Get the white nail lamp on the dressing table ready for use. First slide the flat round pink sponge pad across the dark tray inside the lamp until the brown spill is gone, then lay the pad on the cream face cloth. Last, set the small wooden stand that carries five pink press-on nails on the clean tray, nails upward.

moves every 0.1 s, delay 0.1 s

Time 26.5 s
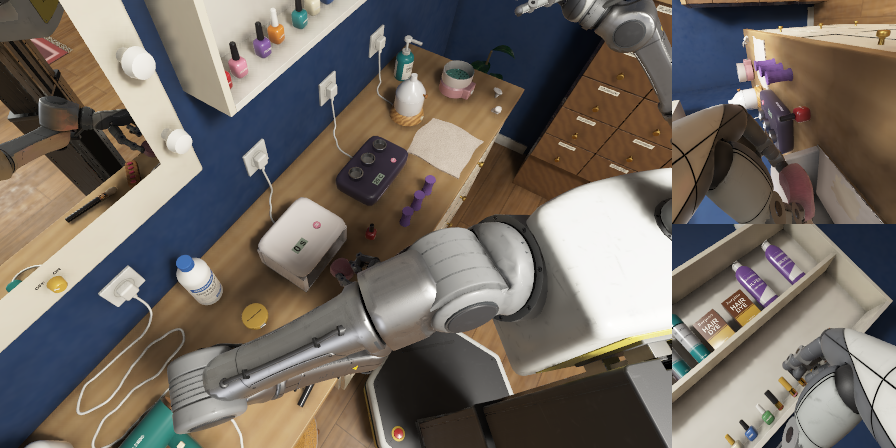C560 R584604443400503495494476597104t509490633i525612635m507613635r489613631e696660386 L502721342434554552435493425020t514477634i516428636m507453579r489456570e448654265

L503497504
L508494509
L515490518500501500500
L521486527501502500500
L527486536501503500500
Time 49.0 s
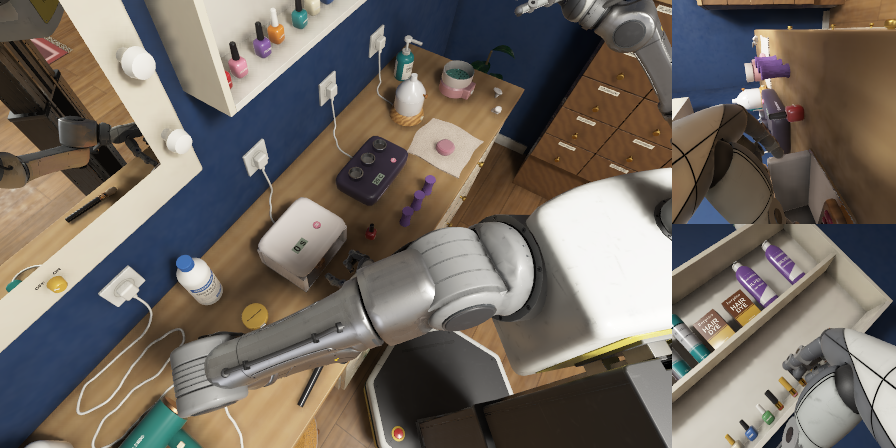C560 R584604443400503495494476597104t509490633i525612635m507613635r489613631e696660386 L501728348441557557432504427052t511495634i516402636m507453580r489456572e446654269

L515456489497500496500e493481497
L512459492497500496500e492480500
L509464494497500497500
L506474496498500498500
L504484497499500499500
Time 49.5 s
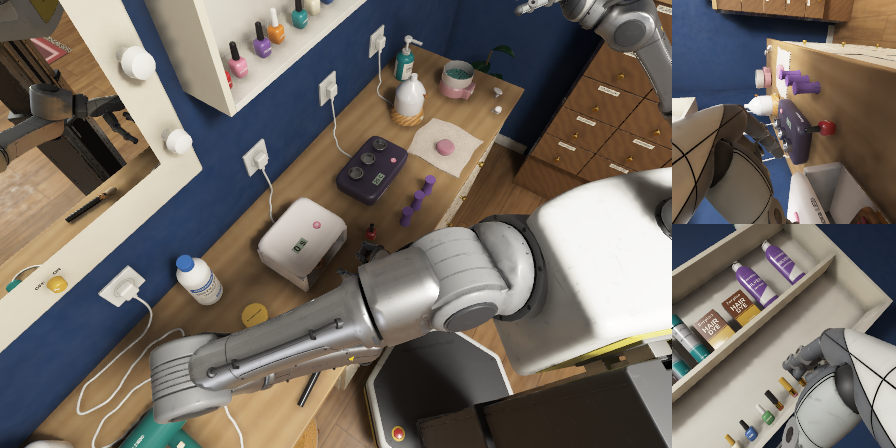C560 R584604444400503495494476597104t509490633i525612635m507613635r489613631e696660386 L507709344445564554432503427052t511495634i516402636m507453580r489456572e443645267

L502493498
L501497499
hold
hold
hold
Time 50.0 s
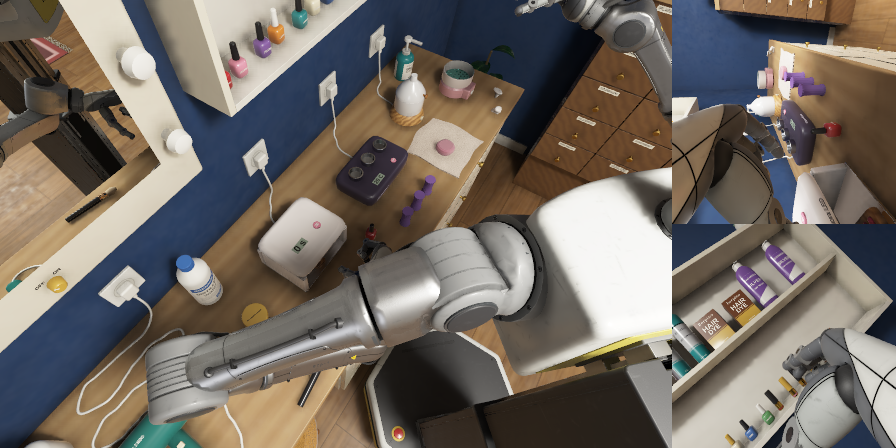C560 R584604443400503495494476597104t509490633i525612635m507613635r489613631e696660386 L507707344445564553432503426052t511495634i516402636m507453580r489456572e443644267

hold
hold
hold
hold
hold
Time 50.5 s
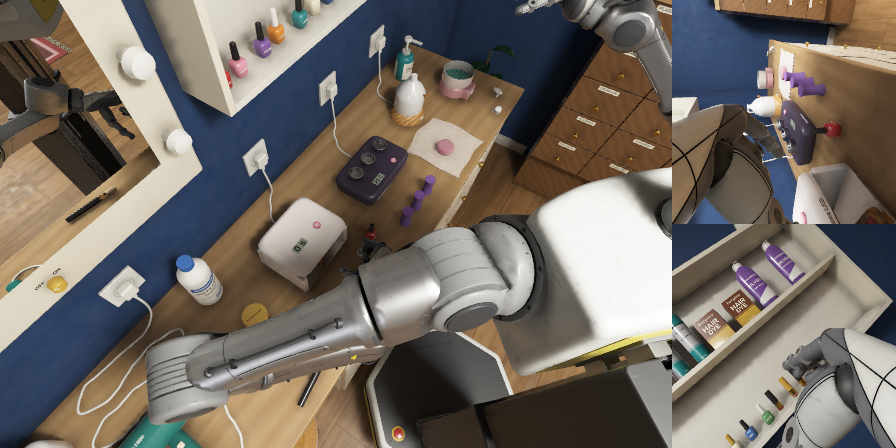C560 R584604443400503495494476597104t509490633i525612635m507613635r489613631e696660386 L507707344445564553432503426052t511495634i516402636m507453580r489456572e443644267

hold
hold
hold
hold
hold
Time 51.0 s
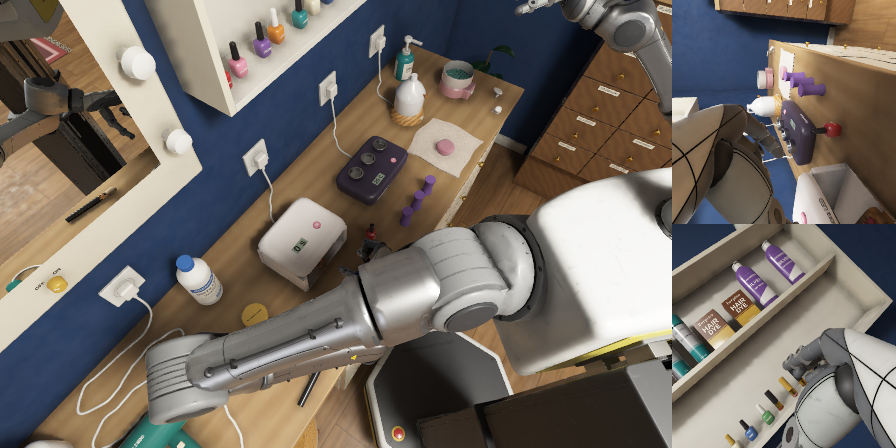C560 R584604443400503495494476597104t509490633i525612635m507613635r489613631e696660386 L507707344445564553432503426052t511495634i516402636m507453580r489456572e443644267

hold
hold
hold
hold
hold
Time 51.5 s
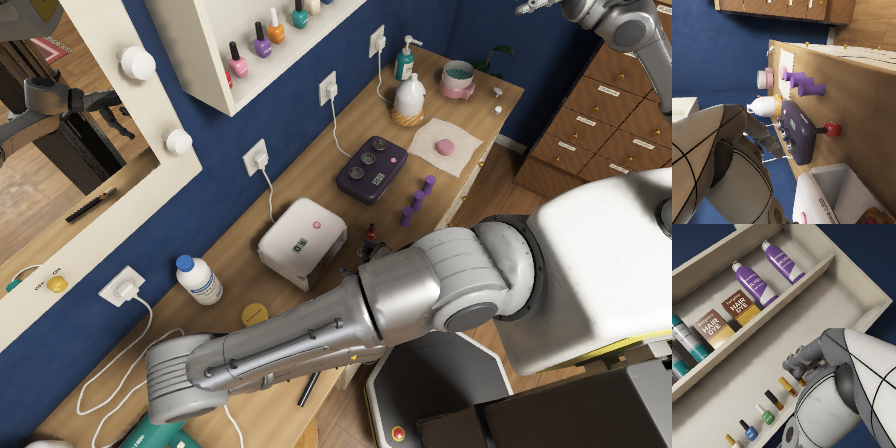C560 R584604443400503495494476597104t509490633i525612635m507613635r489613631e696660386 L507707344445564553432503426052t511495634i516402636m507453580r489456572e443644267

done
